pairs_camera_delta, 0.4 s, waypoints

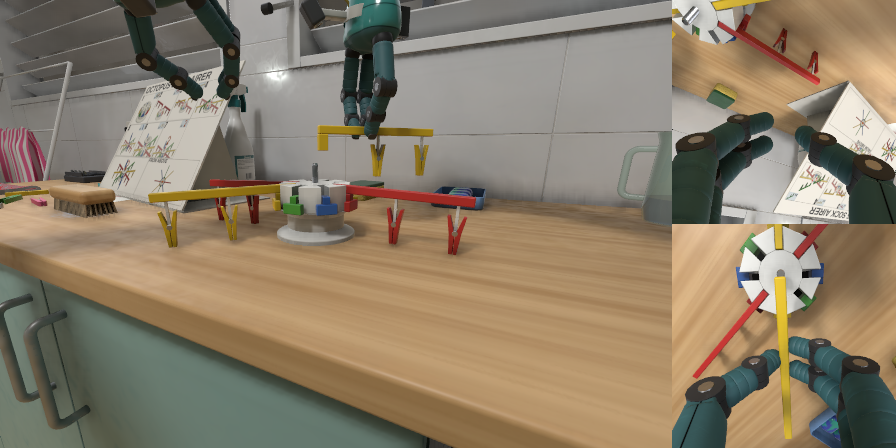R 40 -124 384, -1 96 27, -32 -26 91, 3, tips 0 -10 145, 12 10 147, -12 10 147. L -153 -168 365, 10 53 84, -98 18 0, 18, tips 0 18 145, 12 -17 146, -12 -17 147. Base. Head 0 14. Camera 1001, 0 -97 -25

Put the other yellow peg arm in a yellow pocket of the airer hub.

R: position x=+14 y=+13 z=+8 rotation rx=-0.5 ry=+0.5 rz=+0.1 grip=-3 thumb thumb_x=+0 thumb_y=+9 thumb_z=-4 index index_x=+0 index_y=-8 index_z=-3 middle middle_x=+0 middle_y=-8 middle_z=-4 | L: position x=+0 y=+0 z=+0 grip=+1 thumb thumb_x=+0 thumb_y=-1 thumb_z=+0 index index_x=+0 index_y=+1 index_z=+0 middle middle_x=+0 middle_y=+0 middle_z=+0 | base forward=+0 left=+0 turn_left=+0.0
